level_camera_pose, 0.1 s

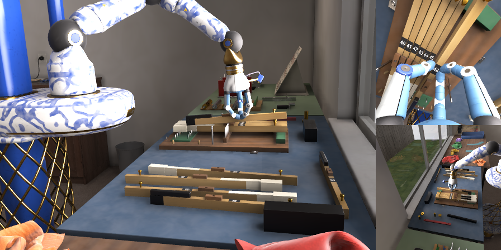R 167 280 1291, 10 99 1, -23 4 -97, 6, tips 0 -15 145, 5 8 142, -5 8 142. Base. Camera 1137, -1 23 97, 100 5 0
R542570573510599501477504403006t500500500i500500500m500500500 B500500500

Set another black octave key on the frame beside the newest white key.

R542572573510599501476504403013t500524486i479483481m520484483
